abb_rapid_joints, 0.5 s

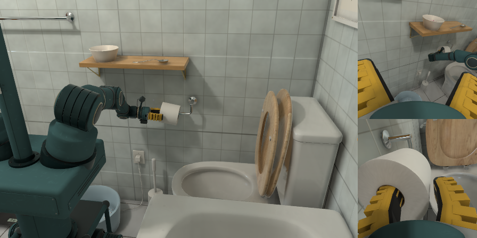R joints -4 102 -16 29 90 -86 129, 722 -273 693, 18 -98 -11, -98 -18 0, 46. L joints 41 -16 -18 138 70 72 44, 336 351 1085, 83 -52 -21, -53 -84 0, 87. Torso joints 5. Camera -685 -594 1327, 90 14 -42, 15 -99 -1
T_ROB_R: MoveAbsJ [-3.7,102.3,-16.1,29.1,89.8,-86.0,128.8], vmax, fine, tool0;
T_ROB_R: g_MoveTo 45.5;
T_ROB_L: MoveAbsJ [40.7,-16.2,-17.6,138.0,69.5,71.6,43.6], vmax, fine, tool0;
T_ROB_L: g_MoveTo 86.9;
Set_torso [5.4];

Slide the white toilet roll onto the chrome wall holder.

T_ROB_R: MoveAbsJ [-5.7,103.0,-15.7,31.1,90.1,-90.5,131.4], vmax, fine, tool0;
T_ROB_R: g_MoveTo 43.7;
T_ROB_L: g_MoveTo 87.0;
